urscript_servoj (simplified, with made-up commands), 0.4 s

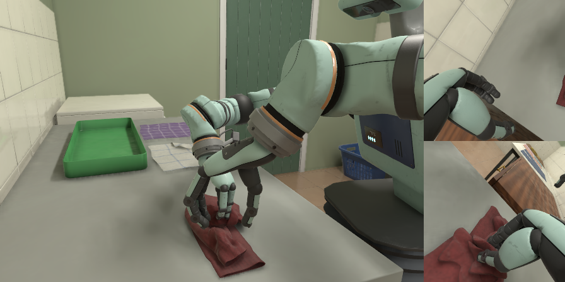R joints 88 30 -60 86 120 -78 -14, 494 82 40, -1 2 -100, -24 97 2, 1, tips 16 27 105, 18 42 106, 3 39 106. L joints 101 99 -77 127 97 -69 69, 512 276 143, 1 0 -100, -99 17 -1, 40, tips 13 -13 104, 18 -65 105, 3 -66 105. Torso joints 136. Base. Camera 554 628 346, -7 -96 -28, -100 7 0
right: servoj([1.5413, 0.5199, -1.0487, 1.5016, 2.0876, -1.3672, -0.2393])
right: rq_move(251)
right: set_thumb([0.016, 0.027, 0.105])
right: set_index([0.018, 0.042, 0.106])
right: set_middle([0.003, 0.039, 0.106])
left: servoj([1.7703, 1.7233, -1.3362, 2.2216, 1.6881, -1.1993, 1.2074])
left: rq_move(129)
left: set_thumb([0.013, -0.013, 0.104])
left: set_index([0.018, -0.065, 0.105])
left: set_middle([0.003, -0.066, 0.105])
set_torso([0.136])
set_base([0.000, 0.000, 0.0000])

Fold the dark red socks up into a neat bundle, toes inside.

right: servoj([1.5302, 0.4967, -1.0503, 1.4717, 2.0826, -1.3688, -0.2767])
right: rq_move(214)
right: set_thumb([0.013, 0.022, 0.105])
right: set_index([0.018, 0.056, 0.106])
right: set_middle([0.004, 0.055, 0.106])
left: servoj([1.7698, 1.7230, -1.3364, 2.2211, 1.6878, -1.1984, 1.2069])
left: set_thumb([0.013, -0.013, 0.105])
left: set_index([0.018, -0.066, 0.106])
left: set_middle([0.004, -0.066, 0.105])
